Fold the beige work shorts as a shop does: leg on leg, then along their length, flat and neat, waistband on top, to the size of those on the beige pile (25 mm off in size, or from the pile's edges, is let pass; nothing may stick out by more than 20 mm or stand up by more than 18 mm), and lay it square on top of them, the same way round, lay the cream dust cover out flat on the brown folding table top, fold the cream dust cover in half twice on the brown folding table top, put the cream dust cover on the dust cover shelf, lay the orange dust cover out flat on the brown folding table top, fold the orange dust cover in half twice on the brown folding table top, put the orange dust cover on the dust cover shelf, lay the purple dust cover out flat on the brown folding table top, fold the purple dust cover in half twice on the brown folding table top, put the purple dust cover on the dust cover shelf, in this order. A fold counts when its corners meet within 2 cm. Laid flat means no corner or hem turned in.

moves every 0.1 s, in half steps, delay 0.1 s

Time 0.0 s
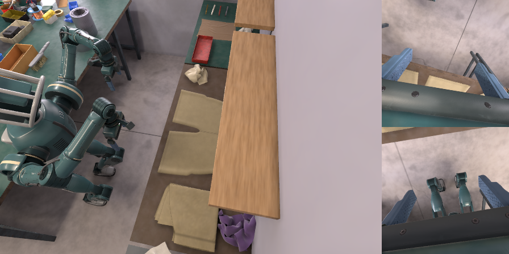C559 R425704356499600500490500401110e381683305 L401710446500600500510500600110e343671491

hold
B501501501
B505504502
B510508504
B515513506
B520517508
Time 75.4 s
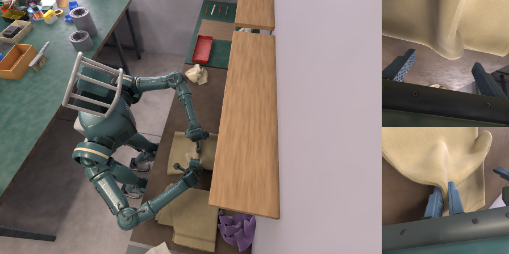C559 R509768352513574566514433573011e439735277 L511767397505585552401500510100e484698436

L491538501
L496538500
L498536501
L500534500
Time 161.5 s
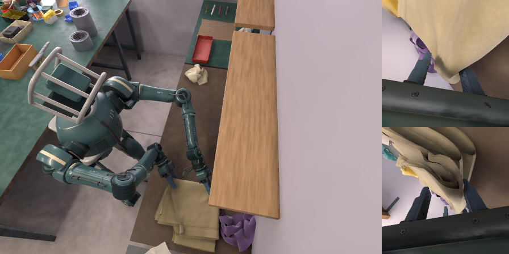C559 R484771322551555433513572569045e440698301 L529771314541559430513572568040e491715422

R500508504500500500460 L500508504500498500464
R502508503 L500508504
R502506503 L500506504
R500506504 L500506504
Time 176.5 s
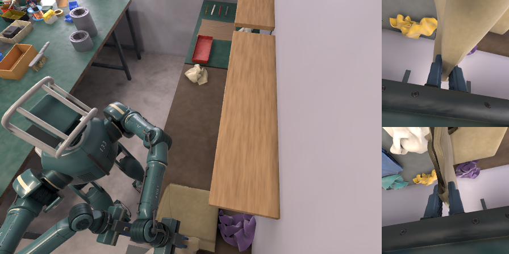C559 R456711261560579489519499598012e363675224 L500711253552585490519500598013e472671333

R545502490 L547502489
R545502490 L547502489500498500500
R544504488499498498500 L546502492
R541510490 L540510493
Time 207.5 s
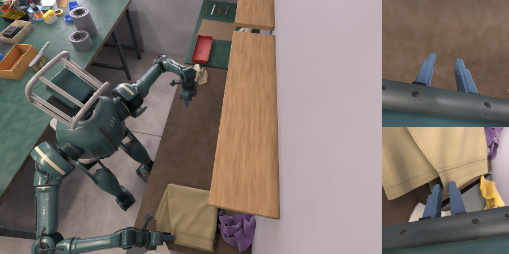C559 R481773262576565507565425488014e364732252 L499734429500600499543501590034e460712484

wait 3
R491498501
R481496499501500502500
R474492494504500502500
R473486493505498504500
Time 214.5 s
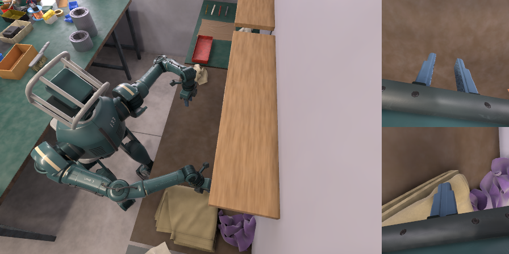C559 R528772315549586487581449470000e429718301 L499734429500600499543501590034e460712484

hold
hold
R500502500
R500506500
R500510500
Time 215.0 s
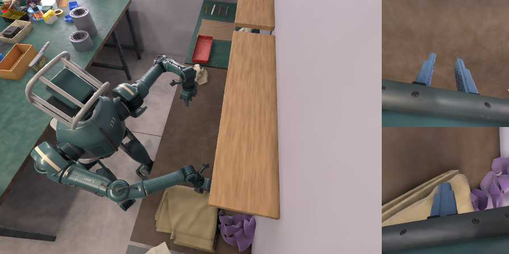C559 R528772315549586487581449470000e429718301 L499734429500600499543501590034e460712484

R500510500
R500510500
R500512500
R500512500
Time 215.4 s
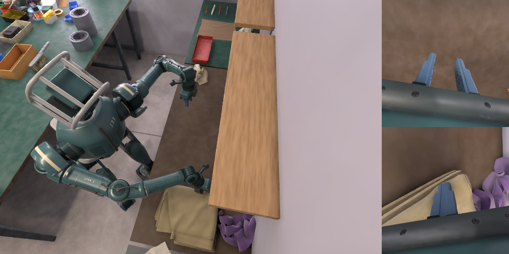C559 R528775315549586487581449470000e429719301 L499734429500600499543501590034e460712484

R500512500
R500514500
R500500500
hold
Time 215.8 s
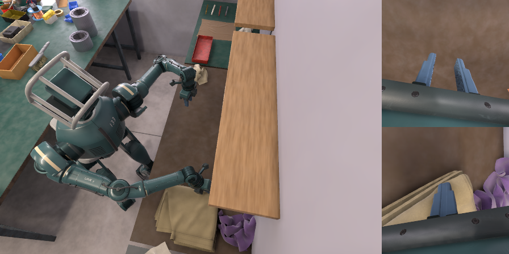C559 R527775315549586487581449470000e429720301 L499734429500600499543501590034e460712484

hold
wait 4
R500506500
R500508500
R500510500
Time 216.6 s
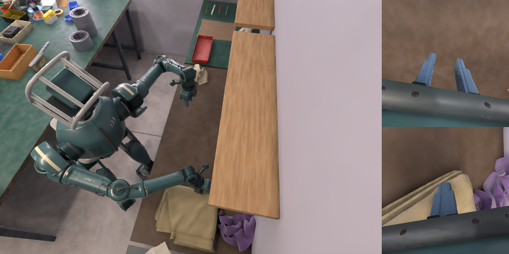C559 R528775315549586487581449470000e429720301 L499734429500600499543501590034e460712484

hold
R499510498
R499512498503500501500
hold
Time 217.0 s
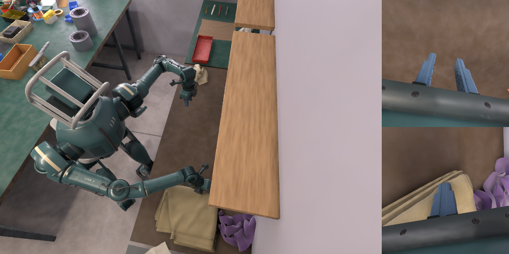C559 R528775315550586487580449470000e429720301 L499734429500600499543501590034e460712484

hold
hold
R500512500
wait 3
R502500499
R500496500
R500486500
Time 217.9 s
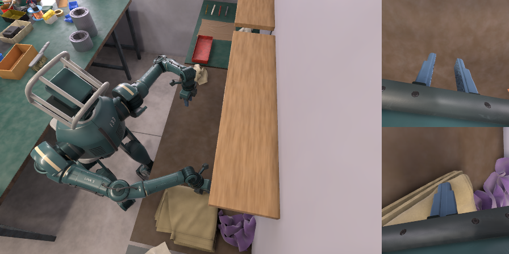C559 R528775315549586487581449469000e429720301 L499734429500600499543501590034e460712484

R499472498
R500468500
R500472500499500503500
R500478500
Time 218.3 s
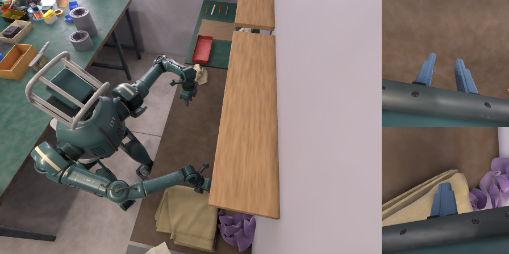C559 R527770315549586488581450469000e429717300 L499734429500600499543501590034e460712484

R500484500
hold
hold
hold
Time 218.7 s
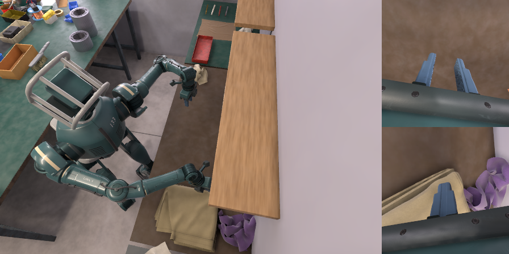C559 R527767315548587487581450469000e429715300 L499734429500600499543501590034e460712484

R519502496498500492500
R534506492495500484500
R541508490493500481500
R537508492492500482500
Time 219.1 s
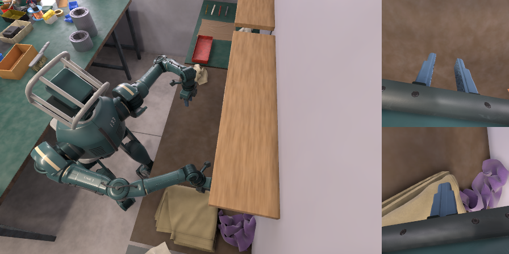C559 R532767314554583486577444470000e430717303 L499734429500600499543501590034e460712484

R523516496
R508522498
R502524499
R500522500
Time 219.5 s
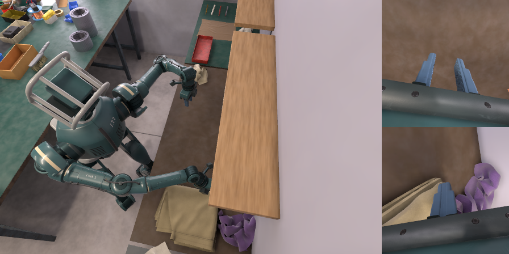C559 R536771313559579483574438472000e431719307 L499734429500600499543501590034e460712484

R500518500
R500512500
R500512500
R500512500
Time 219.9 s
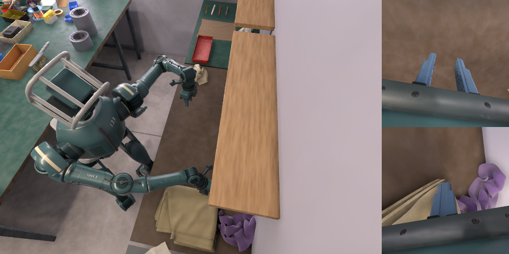C559 R537774313560578483573438472000e431721309 L499734429500600499543501590034e460712484

hold
hold
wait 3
R501500497
R499490498
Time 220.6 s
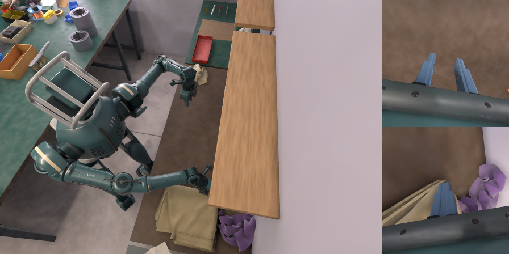C559 R537775313560578483573438473000e431720309 L499734429500600499543501590034e460712484

R499480498
R499476494
R497482483
R496490470
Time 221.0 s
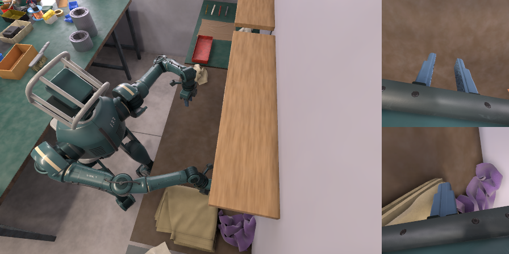C559 R536770312560579483574438472000e430718306 L499734429500600499543501590034e460712484

R496494465
R495498468
R497508479
R499520494
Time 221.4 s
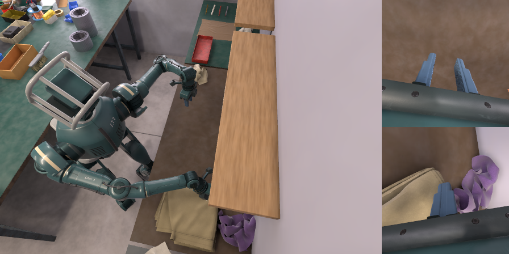C559 R536770305560579483574438472000e429719302 L499734429500600499543501590034e460712484

R500524500500502500500
R500522500
R500516500
R500514500
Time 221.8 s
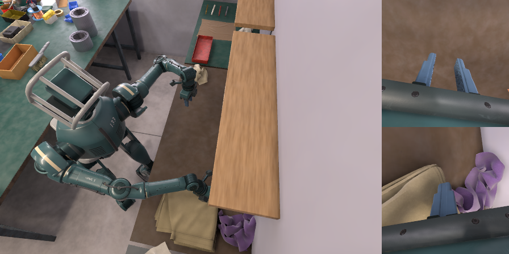C559 R536774305560578483573438472000e429721303 L499734429500600499543501590034e460712484

R500514500
R498516501
hold
R500516500
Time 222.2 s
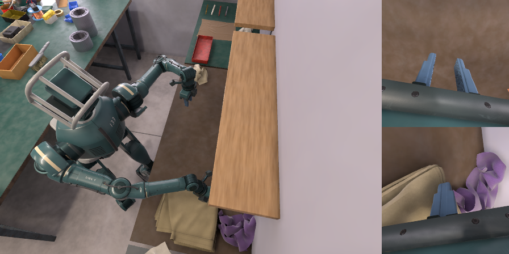C559 R536775305560578482573437472000e429721303 L499734429500600499543501590034e460712484

R500516500501500502500
hold
hold
R498506501
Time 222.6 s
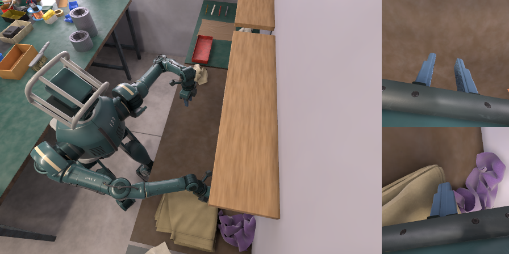C559 R536775305561578483573437472000e429721303 L499734429500600499543501590034e460712484

R498496501
R500484500
R498474504
R479480516503500505500
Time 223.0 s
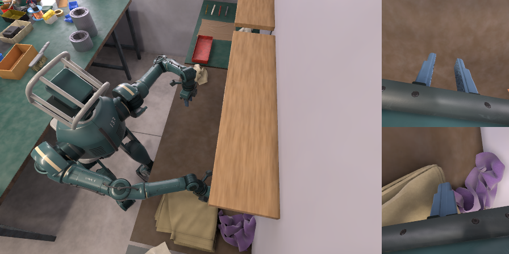C559 R536772305560578483573438472000e429719302 L499734429500600499543501590034e460712484

R459490528504500511500
R448496535505498513500
R448496537505498513500
R449496539505500513500
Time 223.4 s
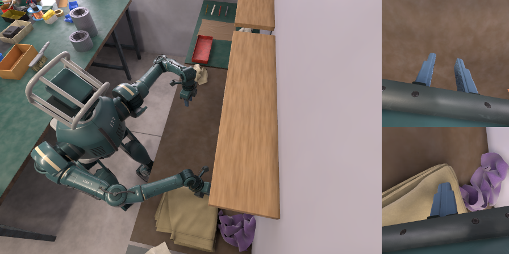C559 R527770311554583486578444470000e426718293 L499734429500600499543501590034e460712484

R454498536505500513500
R471512521
R489524509
R498528501
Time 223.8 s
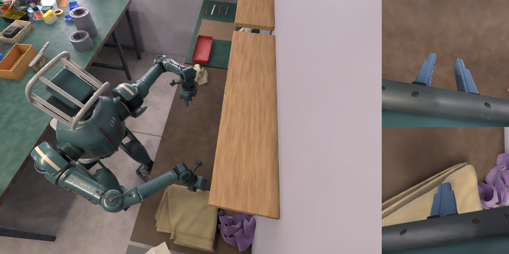C559 R519771317548587488581451469000e425719291 L499734429500600499543501590034e460712484

R500522500
R500518500
R500514500
R500514500
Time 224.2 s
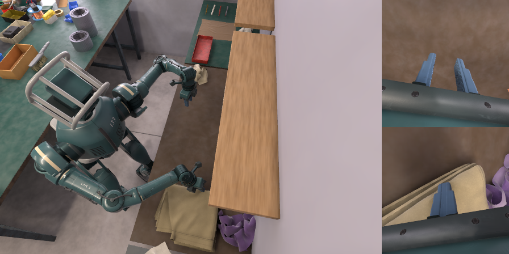C559 R519775317548587488581451469000e425721291 L499734429500600499543501590034e460712484

R500514500
hold
R501512497
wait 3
R501502497
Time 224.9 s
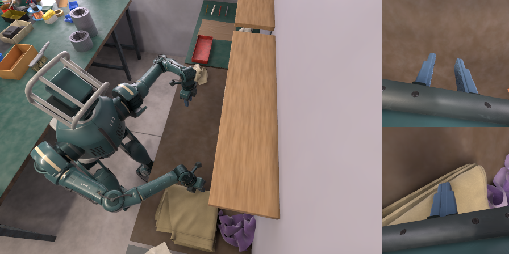C559 R519776317549587488581450469000e425721291 L499734429500600499543501590034e460712484

R501492497
R501478497
R497466499
R483474503
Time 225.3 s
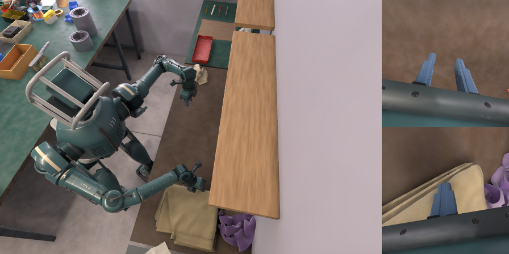C559 R518771317548587488581451469000e425719290 L499734429500600499543501590034e460712484

R466488506
R458494508498500501500
R460496507
R475510505500500500500
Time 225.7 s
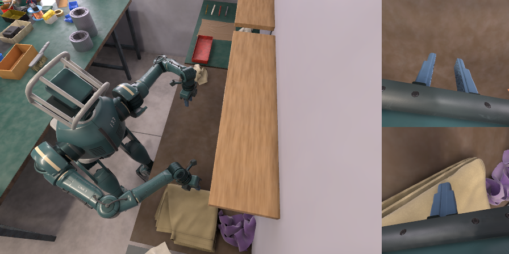C559 R510769318548587487581451470000e421718284 L499734429500600499543501590034e460712484

R491524501
R498528501
R499524503
R499518503
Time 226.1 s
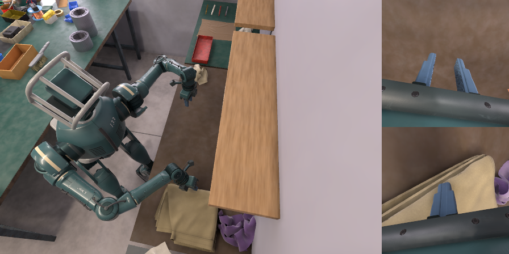C559 R509775319548587487581451470000e420721284 L499734429500600499543501590034e460712484

R500514500
R502510499
R500510500
hold
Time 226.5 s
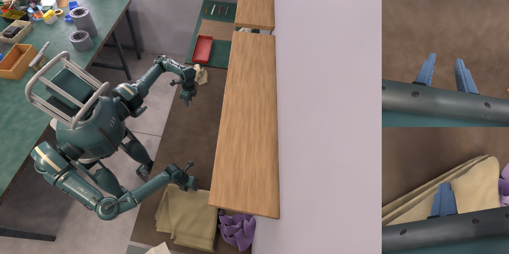C559 R509776319548587487581450470000e420722284 L499734429500600499543501590034e460712484

R499510498
hold
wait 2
R499494498
R500476496e501480495
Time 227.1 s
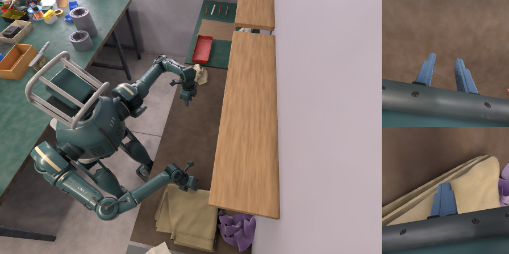C559 R509775319548587487581450470000e420721284 L499734429500600499543501590034e460712484

R501458490502498499500
R500448484505496497500
R501460462512490497500
R505480441517486497500
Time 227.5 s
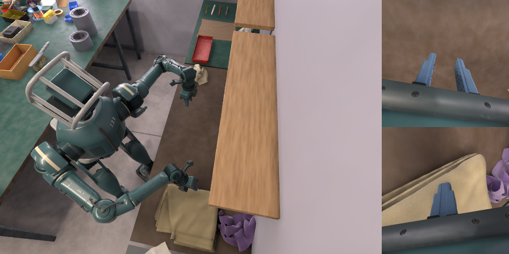C559 R509766314550587493582451471000e418717279 L499734429500600499543501590034e460712484

R507492431517486497500
R506494430514488496500
R504494431511490496500
R504494431511490498500
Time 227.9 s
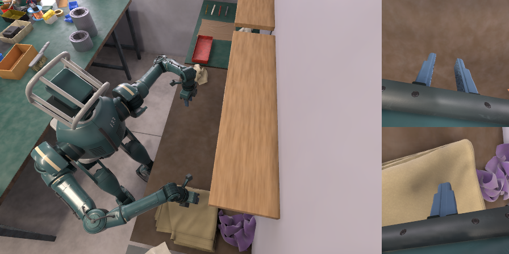C559 R511765299552585507583452473000e411719271 L499734429500600499543501590034e460712484

R506494430511490498500
R508496430512490497500
R510498429510490497500
R510498429508492498500
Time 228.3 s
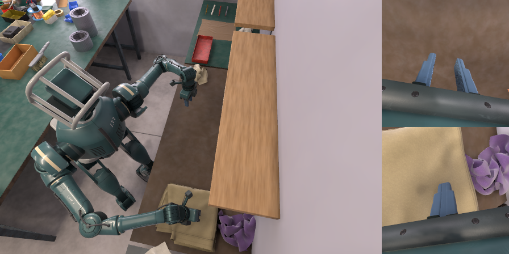C559 R513764283552584518585453475000e409720270 L499734429500600499543501590034e460712484

R512498428
R515500429
R512502445
R509502460
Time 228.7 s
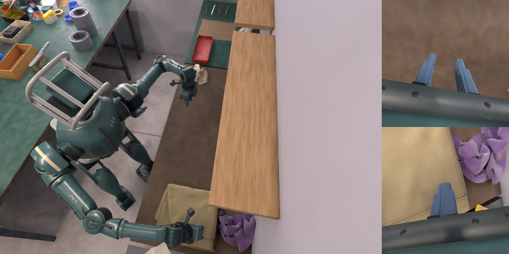C559 R515764269552583521585453476000e414718274 L499734429500600499543501590034e460712484

R509502467
R510500466
R507502473
R502504487e530480540
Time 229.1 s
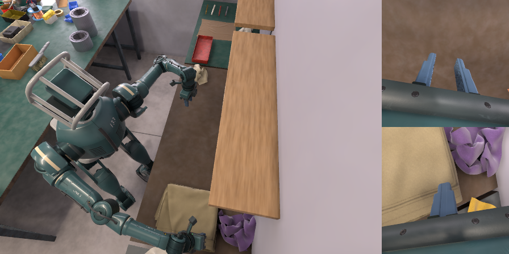C559 R517764263552583521585453476000e422714284 L499734429500600500543501590034e460712484

R500502496e512492516
Re502498503
hold
hold
hold
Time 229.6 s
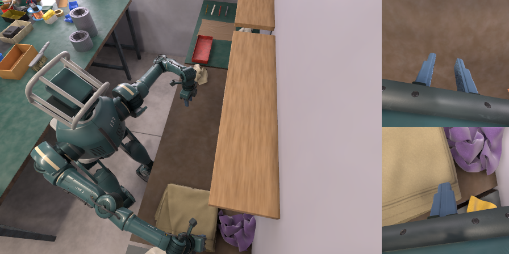C559 R517764262552583521585453476000e423713286 L499734429500600499543501590034e460712484

hold
R494498497498500501500
R485498497496500500500
R477498497496502500500
R464498498491502501500
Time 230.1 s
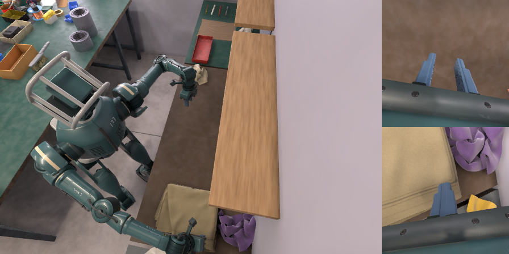C559 R515764262551584519585453477000e415716275 L499734429500600499543501590034e460712484

R452494498487502501500
R440496496484502500500
R437496495482502501500
R435498499483502503500
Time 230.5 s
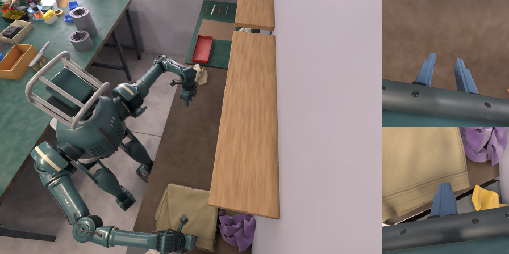C559 R504763260552585508585451480000e399718261 L499734429500600499543501590034e460712484

R438498504485502502500
R441502506489500502500
R448508507
R458510508
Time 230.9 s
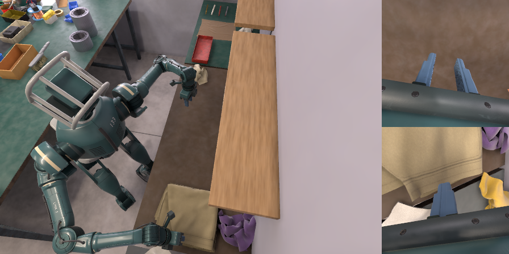C559 R491763261551586499585450484000e387717254 L499734429500600499543501590034e460712484

R473512509
R485508506
hold
R498500501
